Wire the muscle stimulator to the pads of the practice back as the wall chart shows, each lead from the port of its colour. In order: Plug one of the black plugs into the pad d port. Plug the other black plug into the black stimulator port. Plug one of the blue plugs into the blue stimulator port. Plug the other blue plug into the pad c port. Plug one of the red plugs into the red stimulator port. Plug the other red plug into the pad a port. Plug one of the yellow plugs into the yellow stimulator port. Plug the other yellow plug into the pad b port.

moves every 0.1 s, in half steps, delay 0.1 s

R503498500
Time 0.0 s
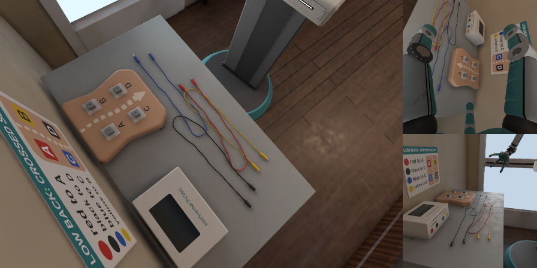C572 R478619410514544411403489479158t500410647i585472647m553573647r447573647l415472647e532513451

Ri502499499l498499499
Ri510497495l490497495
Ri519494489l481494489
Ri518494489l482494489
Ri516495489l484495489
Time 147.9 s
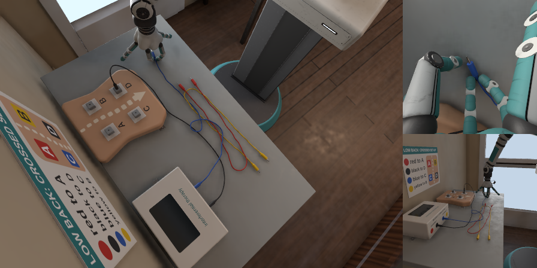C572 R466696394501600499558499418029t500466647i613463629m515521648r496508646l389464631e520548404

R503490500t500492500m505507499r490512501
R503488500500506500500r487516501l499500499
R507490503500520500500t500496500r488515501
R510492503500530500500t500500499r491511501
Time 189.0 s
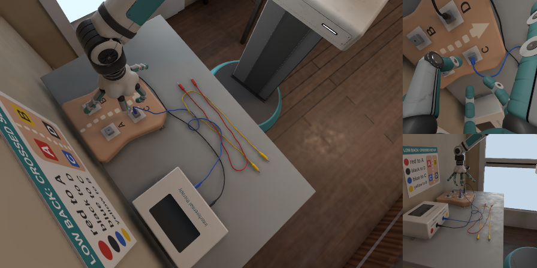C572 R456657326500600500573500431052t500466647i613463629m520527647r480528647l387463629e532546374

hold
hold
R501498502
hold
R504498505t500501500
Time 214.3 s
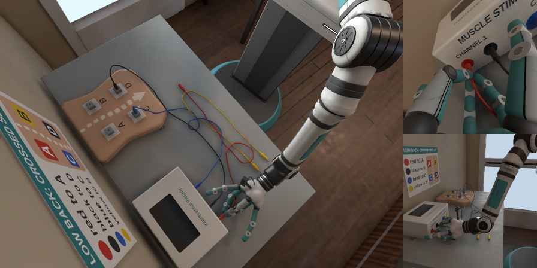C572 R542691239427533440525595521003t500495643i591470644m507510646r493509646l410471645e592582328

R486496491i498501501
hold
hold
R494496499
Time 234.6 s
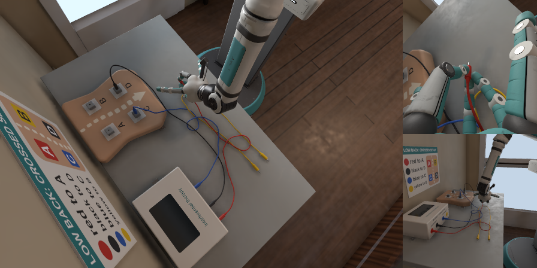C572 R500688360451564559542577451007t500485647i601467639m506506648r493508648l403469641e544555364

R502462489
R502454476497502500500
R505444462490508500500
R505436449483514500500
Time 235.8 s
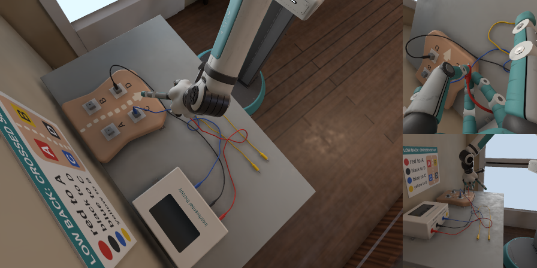C572 R494657325471588538519544412007t500485647i601467639m506506648r493508648l403469641e543536374

R437480440467524499500t500507496m494495495r507493495l502500501
R433482442467524499500t500508496i499500500m494494495r507492495l503501501
R430484447466524497500i498501501l504501502
R425488451466524497500i497501502l505501502
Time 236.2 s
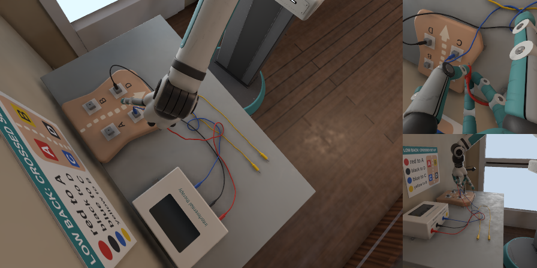C572 R480653311478595521502522402006t500485647i600468640m506506647r493507648l406469642e535539375

R419492460467524499500i495502503l504501502
R415500468467524499500i495502503
R412506485467524499500
R410512501467524499500i497501502l501501501
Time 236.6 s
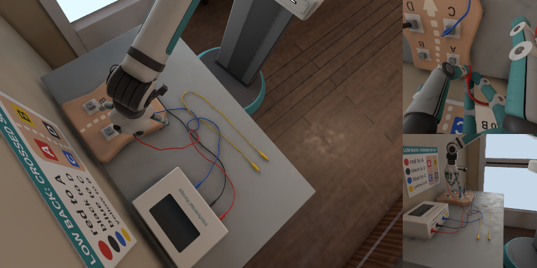C572 R462652301482598501483498401006t500485647i595469643m506506647r493507649l410470644e526546376

R414522518467524499500
R421532530469522498500
R435544533476516498500
R450552526486510501500
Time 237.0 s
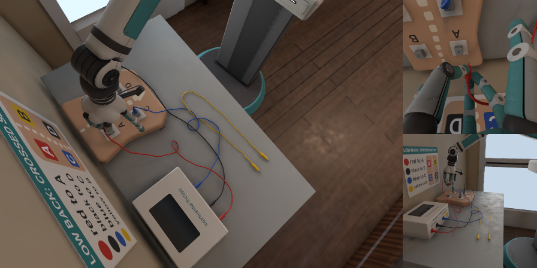C572 R444658304482597482466477409006t500485647i593470644m506506647r493507649l410471645e517549382

R471548518493504500500t500507496i501499499m494495496
R487542512t500507497i502499498r506493496l498499499
R494532509t500506497i503499498m495495497r506494496l496498498
R499522506i502500499l495498497
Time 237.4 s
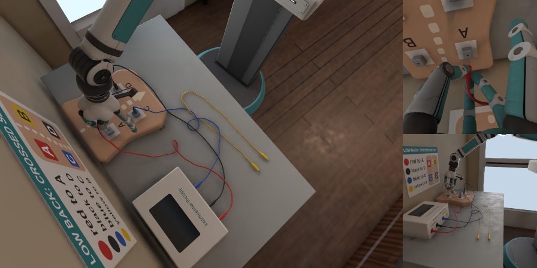C572 R438669307482596478464473411006t500485647i593470643m506506647r493507649l410471645e511556383

Ri502500499
R501500502i501500499r506493496l497499498
hold
hold
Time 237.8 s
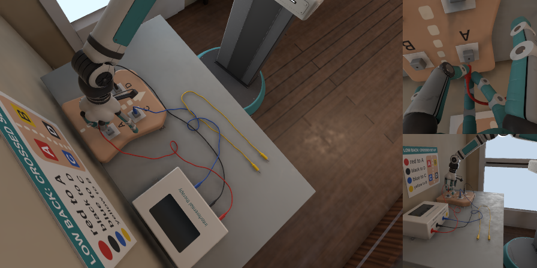C572 R438671307482596478464473411007t500485648i595469642m506506648r493507649l405469642e511558383

hold
R501500502
R501504502
R501508502498502501500
R501508502
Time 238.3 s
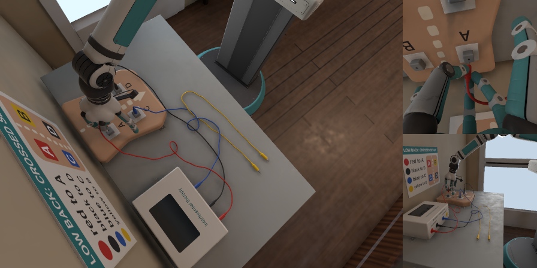C572 R438672307482596478464473411006t500484648i596469642m507506648r494507649l405469642e511558383

R501506502
R501504502
R501504502
R501504502
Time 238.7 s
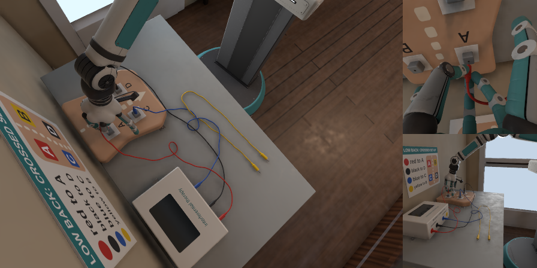C572 R438674307481596478463472411006t500484648i596469642m507506648r494507649l405469642e511559383

R501504502
R501502502
R502502499
R502502499t500508497m494495496
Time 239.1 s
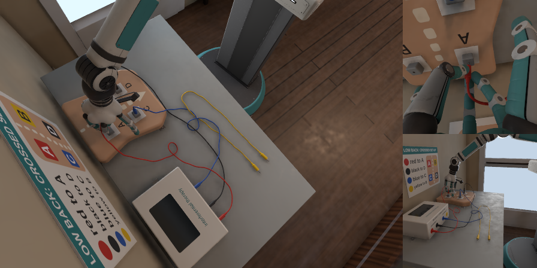C572 R438675307481596478463472411006t500485647i596469642m506506648r493507649l405469642e510560382

R502502499t500508496i498500501r507492495l501500501
R502504499t500509496i497501502m493494495l503501502
Ri495501503m493493496r508491495l504501502
R501508502l504501502
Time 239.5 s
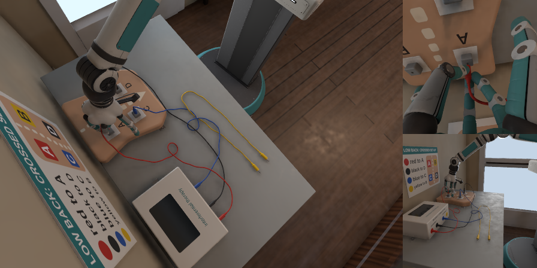C572 R438675306481596478463472411006t500485647i595469642m506506648r494508649l405469642e511561382

R501510502500500500500t500508496i496501502l504501502
hold
hold
hold
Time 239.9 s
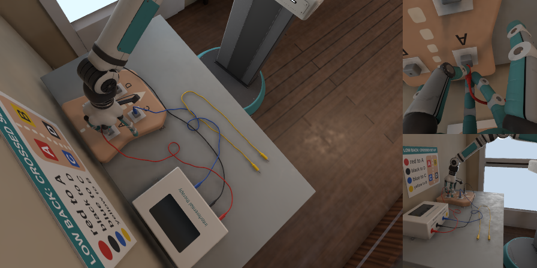C572 R438676306481596478463472411006t500486647i590471645m506506649r494508650l410470645e511562382

hold
R500502503t500507496i502499499m495494496r506492495l498499499
R501498502t500502498i512496493m500501498r501499497l488496493
Rt500497499i517495489m505508498r496506497l483495489
R500496503t500495500i517495488m508512501r494508497l483495488
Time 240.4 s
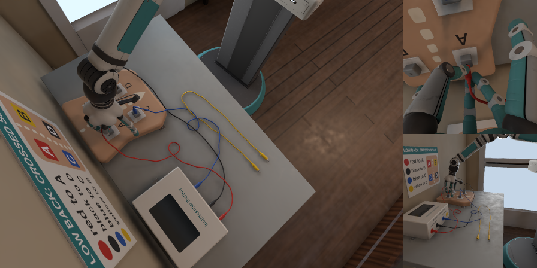C572 R438676306481596478463472411007t500485647i596469642m506507648r494509650l404469642e511562382

R499490506503498493500t500495500i512496491m506510498r494508497l488496491
R497484507507496485500i508497494m503505499l492497494
R497482507508496484500t500499500i505498496r498502500l495498496
R497484507508498484500r500500501
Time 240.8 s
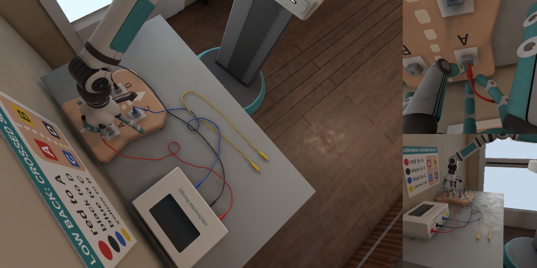C572 R438674306488597481463478410024t500480647i611464631m512516646r488516646l389464631e509564382

R499490506m499500501l499500499
hold
hold
R501498502m500499500l498500498
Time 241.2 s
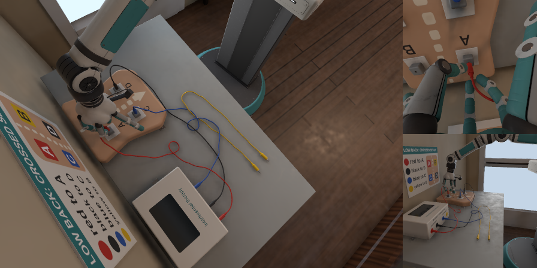C572 R438672307493598484463483409024t500480647i613463629m511516647r488516647l389464631e508568382

Rt500502500m499498500r502498500l498500498
R501498502t500505500m497495500r504495500
Rt500505500l498499498
Rt500506499m496495499r504495499
Rt500502499m498498499r501498499
